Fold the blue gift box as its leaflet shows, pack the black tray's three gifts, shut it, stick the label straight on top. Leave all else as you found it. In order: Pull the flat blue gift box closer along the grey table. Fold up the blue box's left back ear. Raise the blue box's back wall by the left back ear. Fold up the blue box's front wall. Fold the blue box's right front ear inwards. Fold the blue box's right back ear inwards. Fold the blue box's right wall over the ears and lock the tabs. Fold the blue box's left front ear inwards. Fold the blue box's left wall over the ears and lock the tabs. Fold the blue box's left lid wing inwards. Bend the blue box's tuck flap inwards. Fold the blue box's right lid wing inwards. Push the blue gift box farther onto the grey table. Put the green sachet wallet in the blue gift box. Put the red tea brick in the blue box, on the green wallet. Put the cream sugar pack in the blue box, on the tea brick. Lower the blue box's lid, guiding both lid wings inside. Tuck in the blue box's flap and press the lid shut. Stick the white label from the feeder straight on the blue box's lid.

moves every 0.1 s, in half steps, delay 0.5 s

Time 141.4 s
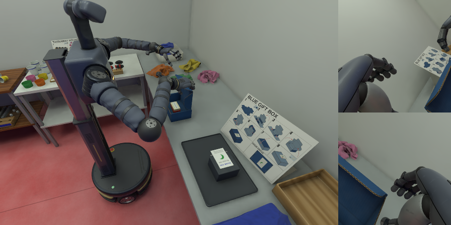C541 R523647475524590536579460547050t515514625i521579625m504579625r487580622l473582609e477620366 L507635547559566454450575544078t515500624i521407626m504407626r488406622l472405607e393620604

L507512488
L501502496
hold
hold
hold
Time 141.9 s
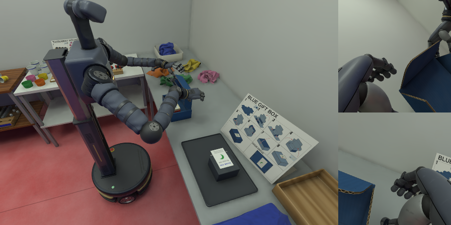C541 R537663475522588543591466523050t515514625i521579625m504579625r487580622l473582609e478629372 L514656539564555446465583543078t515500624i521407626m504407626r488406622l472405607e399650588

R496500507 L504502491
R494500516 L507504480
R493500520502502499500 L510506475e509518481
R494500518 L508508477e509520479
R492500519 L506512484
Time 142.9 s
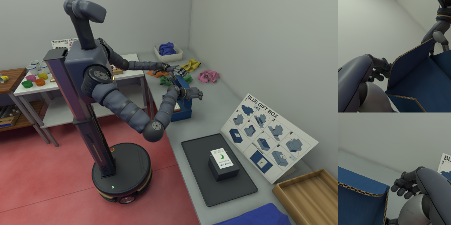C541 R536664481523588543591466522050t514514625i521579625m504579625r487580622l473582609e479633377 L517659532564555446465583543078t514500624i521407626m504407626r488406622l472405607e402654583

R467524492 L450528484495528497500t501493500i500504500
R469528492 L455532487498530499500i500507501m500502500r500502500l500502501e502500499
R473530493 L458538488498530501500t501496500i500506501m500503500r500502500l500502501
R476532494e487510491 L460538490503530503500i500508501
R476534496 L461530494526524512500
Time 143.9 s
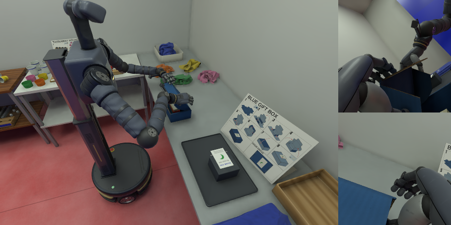C541 R521674479523587543591465522051t515514624i521579625m504579625r487580622l473582609e473639373 L496671525538552423485585551069t515492625i522407626m504408625r488413622l472411609e400658580

R489494459 L474552495507500504500i500501500
R481494468t499500500 L478554495i500503500m501502500
R485498483 L484552496
R494500493 L491546496m501503500
L495532497m501504501
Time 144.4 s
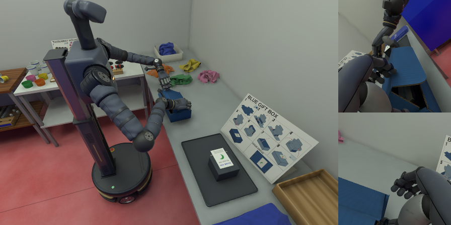C541 R518681474523587543591465522050t516514625i521579625m504579625r487580622l473582609e468641370 L485678526518590461473542586072t515492625i522406626m503405625r488413622l472411609e400639595

hold
L505480503
R499492502498500501500 L511450503m500503500
R488460516493502498500 L520432505e516470514
R475426529490506494500 L527428507497500497500t500504500i499501500m500504500r500497500l500497499
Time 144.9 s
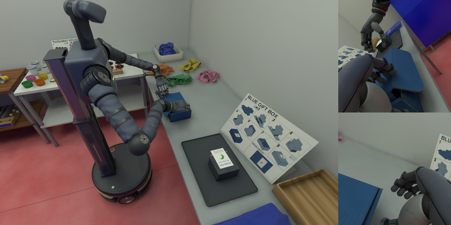C541 R515680468523587543591466522050t515514624i521579625m504579625r487580622l473582609e465638363 L481691524517591463472541587071t515493625i522409626m504405625r488412622l473411609e397643593

R467408538488508495500e545496544 L537434513479502489500m500504500
R464410543488508493500e554500564 L541438516462504483500t500497500i500503500m500505500r500504500l500503500
R461428558485512491500e559516598 L546428511476510486500t500497500i500503500m500505500r500504500
R459452571482514488500e557530632 L549412504502516493500i500503500m500505500r500504500l500505500
R456476578483506484500e543528631 L548406494521514501500t500497500i500504500m500504500r500503500
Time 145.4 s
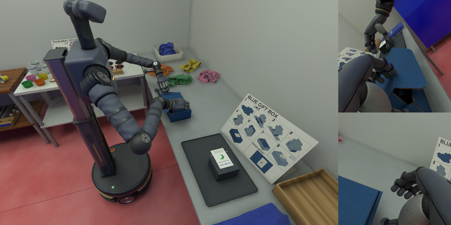C541 R514674470524588540591465522050t515514624i521579625m504579625r487580622l473582609e466637364 L484681525518591463473541587069t515493625i522409626m504408626r488412622l473411609e399640595

R454496576484492477500 L544414486530504504500
R449512567485468473500 L538430473531482506500t500497500i500504500
R449522551487454473500 L535450462531462506500i500501500m500502500
R468518527493466483500 L536478455528456505500t501490499i500505500m500504499
R488508509498486494500 L542502456524458504500t500498500i500501500m500501500
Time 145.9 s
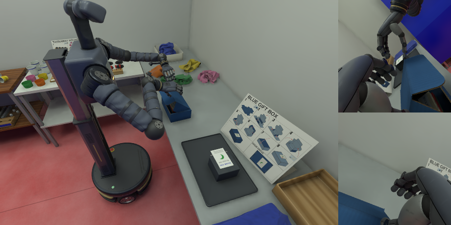C541 R504656484535590526590460518050t515514624i521579625m504579625r487580622l473582609e479640386 L496661527522584450485553583063t515492625i521413626m504416626r488414622l473415609e407640593

L550534464519474503500t500501500m500499500
L557560473518492504500
L561580480518506504500
L563588481518512504500e559518443
R501500498 L565592479516516504500e560516437
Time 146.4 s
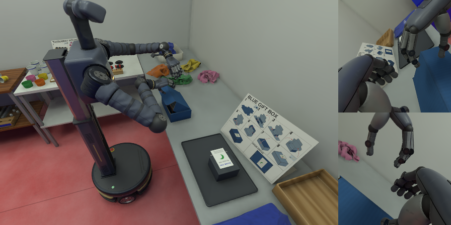C541 R494659498546585527573447543050t515514624i521579625m504579625r487580622l473582609e482643399 L506648520523595480461528588051t515485624i521418626m504420625r488416622l473415609e422626594

Re503494497 L565592479516516504500
L563594481516516504500
L560586484516514504500
L537554490509510502500
L514520496504504499500
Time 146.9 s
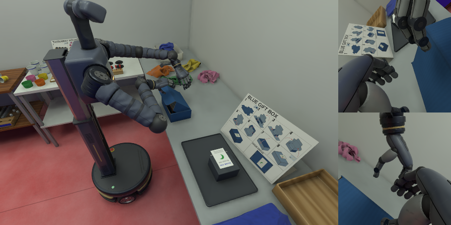C541 R494659498546585527573447543050t515514624i521579625m504579625r487580622l473582609e482643398 L522666514520598496459512590056t515488625i521418626m504418626r488416622l473415609e437628582

hold
hold
hold
L499500498
hold
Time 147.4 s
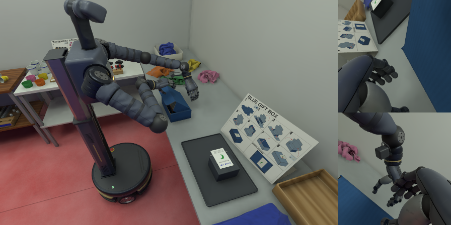C541 R494659497546585527573447543050t515514624i521579625m504579625r487580622l473582609e482642398 L536686510516599505470500595056t515488625i521417626m504418626r488416622l473415609e451631563

R499500498
hold
R500500500
hold
hold
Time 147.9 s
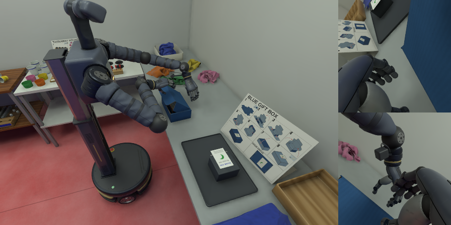C541 R494659498546585527573447543050t515514624i521579625m504579625r487580622l473582609e482642398 L535686510517598506470500595056t515488625i521417626m504418626r488416622l473415609e451631563

R499518496500496500500 L492526500500498500500
R500536494501494502500 L483548498500496500500
R503542495502496499500 L476552496500494500500
R506534498502498493500 L476534494
R509532502505500488500e489510490 L482518496
R514534505509500485500
R522530505510500485500 L500502500
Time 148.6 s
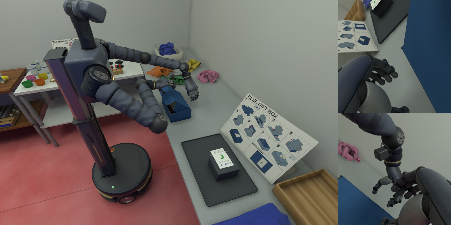C541 R494661497546585528572447544050t515514624i521579625m504579625r487580622l473582609e482643397 L535687511517598506469500595056t515488625i521417626m504418626r488416622l473415609e450632563

R526524505511500487500t500501500
R515522502508500490500
R500526500 Li500501500
R491530496501500498500t500502500
R486530495
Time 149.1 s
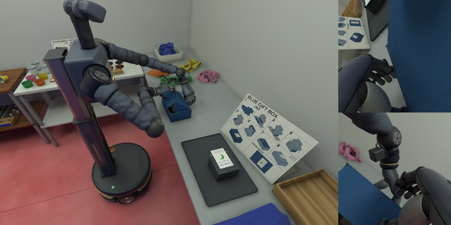C541 R496670497551580532567440543051t515513625i521579625m504579625r487580622l473582609e478646393 L530695510517598506466500594056t515488625i521417626m504418626r488416622l473415609e447637564

R486530495t500502500e492510500
R487522497t499502500 Li501500499
R491512498
hold
Rt500499500
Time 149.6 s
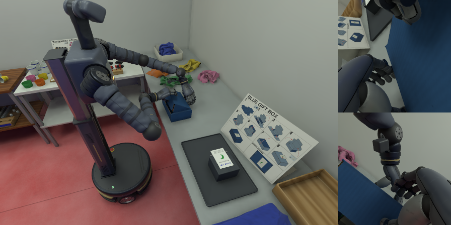C541 R498676498556575536563433540051t515513624i521579625m504579625r487580622l473582609e475649392 L530696510517598506466500594056t515488625i520418626m504418626r488416622l473415609e447637564

hold
hold
hold
Li501499501
hold
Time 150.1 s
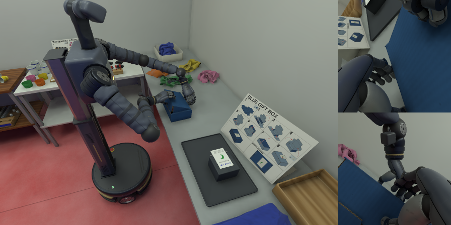C541 R496681497556574536563433540049t515515624i521579625m504579625r487580622l473582609e473651391 L530696510516598506466500594055t515488625i521418625m504418626r488416622l473415609e447637564

hold
R493504506482502527500t500497500i500502500m500503500r500502500l500502500e496510509
R486510510465502555500t500498500m500502500r500501500l500501500e493520527 Li500501500
R479518508470500549500t500495500i500505500m500505500r500505500l500505500e490522525
R479530499485498523500t500498500i500501500m500501500r500502500l500501500e486518510
R482536494t500494500i500505500m500506500r500506500l500505500
R486538493i500505500m500505500
R489534497i500505500m500504500
R494528500m500502500
R498522501i500499500
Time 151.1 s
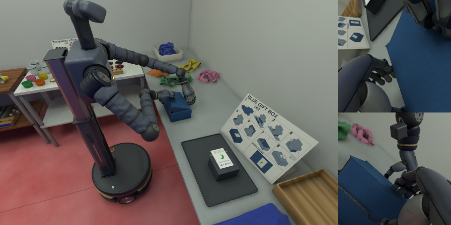C541 R492684498534592522578460548055t515512624i521583625m504582625r487582622l472585609e472654395 L530696510516598506466500594056t515488625i521417626m504418626r488416622l473415609e447637564

R500516500m500499500
R500510500
Ri500499500
Rm501498500
Rm501497500
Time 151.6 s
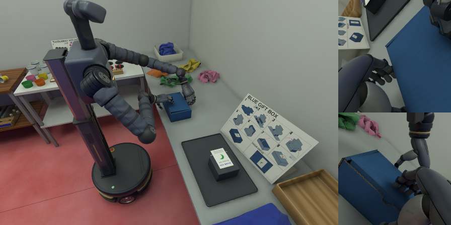C541 R489693496532592520578462549068t515507624i521589625m504589625r487588622l472590609e468658394 L530696510517598506466500594055t515488625i521418626m504418626r488416622l473415609e447637564

Rt500501500i500497500r500498500
R505478495500504500500t500510500i500489500m500490500r500490500l500491500 L506480507i499500500
R511446487499508498500t500512500i500487500m500488500r500488500l500489500e516484500 L515452517
R528436466498520492500t500511500i500488500m500488500r500488500l500490499e514484496 L511426534
R547452442496536485500t500510500i500488500m500488500r500488500l500490499e502494493 L495414551t500502500i500498500m500498500r500499500l500498500
R557464427495546481500t500509500i500496500m500488500r500495500l500494500e496502493 L475416560499490502500
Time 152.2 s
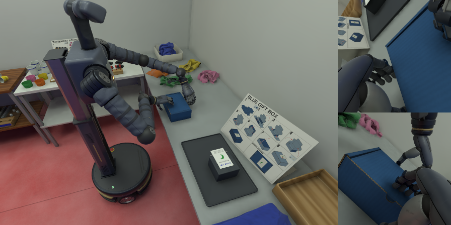C541 R489695496532592520578462549067t515506624i521588625m504590625r487588622l472590609e467659394 L530696510516598506466500594055t515488625i521418626m504418626r488416622l473415609e447637564

R563466424496548478500t500508500i500496500m500495500r500495500l500494500e498500494 L461428564497474503500
R565470423496548478500t500504500i500497500m500496500r500497500l500496500e500498494 L447446566495456505500e437472581
R565476423494546479500t500501499i500499500m500499500e500496492 L434464565491438506500
R563484419495542481500t501507498i500495499m500496499e498494486 L428472564489428507500
R563492417495540481500t500502500i500499500m499500500e499492480 L426474563489426507500
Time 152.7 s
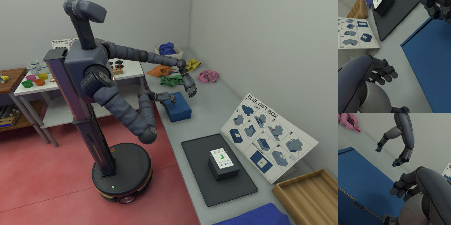C541 R497683487542590512583457534036t515521625i521570625m504572625r487571622l473574609e469656393 L531680518517598506466500594057t515489625i520417626m504417626r488416622l473414609e447631570

R562502415495536483500t501507499i500497500m500499500e498490478 L426472563491426506500
R564508415496532485500t501511497i500495499m500498499e497490474 L426472563492424508500
R564512413496532485500t500497500i500501500m500500501e496492476 L426474563490424509500
R562514413498534484500m500501501e498494484 L428474564489426507500
R560514414496534485500t499491502e500496492 L450482546493448506500
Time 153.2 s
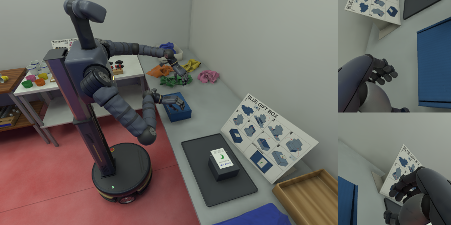C541 R514676465558581488581442502022t515529623i521566625m504566625r487567622l473569609e468656390 L515668536509599506425503566059t515490625i521416626m504416626r488416622l473413609e429624590

R560514414496536486500e501498498 L478494520497476505500
R562514413496540486500e504500507
R564514413498542486500e508500516
R562514413496542486500
R560512414496542486500
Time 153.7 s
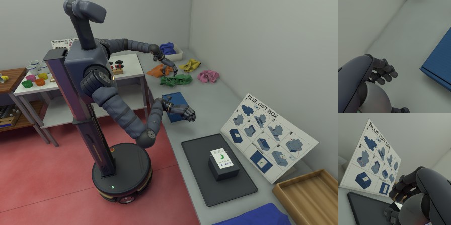C541 R531679441562571467569431480022t515529623i521566625m504566626r487567622l473569609e468653384 L495661552501600501400501504059t515490625i521416626m504416626r488416622l473413609e407619602

R560512414498542486500
R561512416498540486500
R546528438497530490500
R524544467498516494500
R508538490499506498500
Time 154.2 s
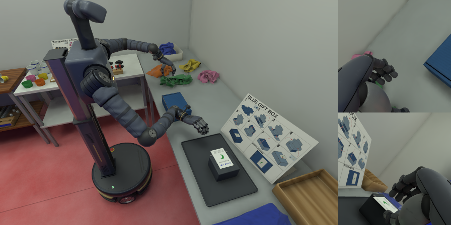C541 R548682417553563443548422460024t515527624i521566625m504566626r487567622l473569609e469653386 L494660553500600500400500499059t515490625i521416626m504416626r488416622l473413609e405618603

R501516498 L498498501
hold
hold
hold
hold
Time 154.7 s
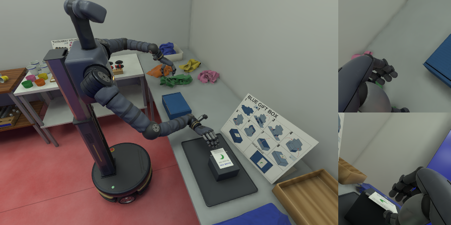C541 R559690400541557429529418451024t515527624i521566625m504567626r487567622l473569609e473654398 L494661553499600500400499499059t515490625i521416626m504416626r488416622l473413609e405618603

R501500502
hold
R501500502
hold
hold
R509500485e507492494
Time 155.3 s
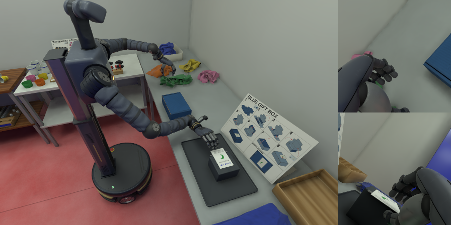C541 R559691400541557429529418451024t515527624i521566625m504567626r487567622l473569609e473655399 L494660553500600500400500499059t515490625i521416626m504416626r488416622l473413609e405618603

R517500471
R521500463
R518502466
R511500479
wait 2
Rt500503500i500497500m500495499r500496500l500496500
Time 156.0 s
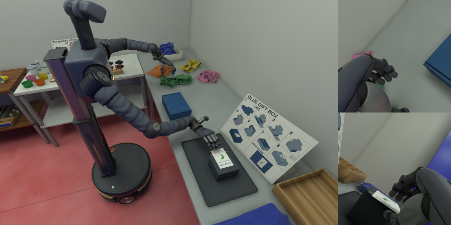C541 R561691398541557429529418451024t515527624i521566625m504567626r487567622l473569609e474654399 L494660553500600500400500499059t515490625i521416626m504416626r488416622l473413609e405618603

Rt500504500i500496500r500495500l500495500
Rt500504500m500495500r500495500
Rt500504500i500496500m500496500r500495500l500496500
Ri500496500m500496500r500495500l500496500
Rt500503500i500496500m500495500r500495500l500496500
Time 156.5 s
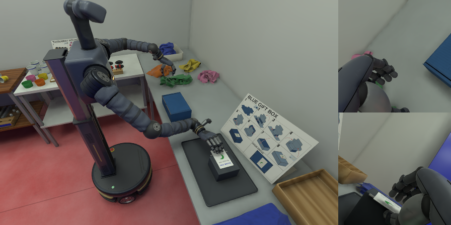C541 R563691393541557429529418451024t515527624i521566625m504567626r487567622l473569609e474653398 L494660553500600500400500499059t515490625i521416626m504416626r488416622l473413609e405618603

Rt500503500i500496500m500495500r500495500l500496500
Rt500504500i500496500m500495500r500495500l500496500
Rt500504500i500496500m500495500r500494500l500496500
Rt500504500i500496500m500496500l500496500
Rt500504500i500495500m500497500l500496500
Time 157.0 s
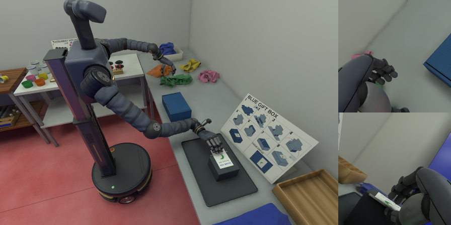C541 R563691393541557429529418451013t515532624i521561625m504559625r487560622l473562609e474653398 L494660553500600500400500499059t515490625i521416626m504416626r488416622l473413609e405618603

Rt500504500i500495500m500499500
Rt500503499i500499499m500498499r500497500l500494500
Rt501510496i500496498m500496498
Rt502517493i499492496m500495497
Rt502518493i499491496m501494497r501497498l500499500
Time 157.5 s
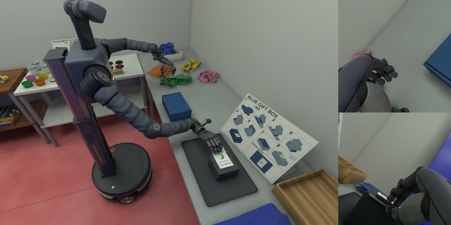C541 R563691393541557429529418451001t515537624i521555625m504552625r487552622l473556609e474653398 L494660553500600500400500499059t515490625i521416626m504416626r488416622l473413609e405618603

Ri499490496m501493497r501496498
R499504502
R499506504
R500508506t501516493
R498508507
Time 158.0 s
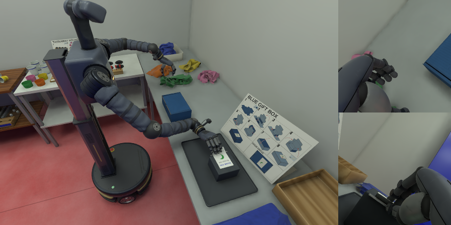C541 R563691393541557429529418451000t516540624i521553625m504551625r487549622l473549609e474653398 L494660553500600500400500499059t515490625i521416626m504416626r488416622l473413609e405618603

R498508507
R498510507
R496510509
R496512509
R496512509 L501500502
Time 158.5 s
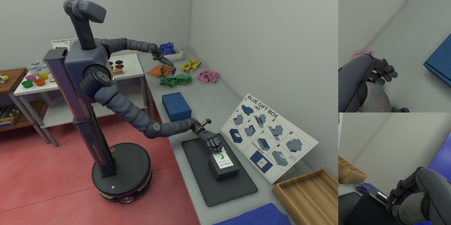C541 R563691393541557429529418451000t516541624i521552625m504551626r487549622l473549609e474653398 L494660553500600500400500499059t515490625i521416626m504416626r488416622l473413609e405618603

hold
Rm501490495
R496508509
R498498507
R497484505
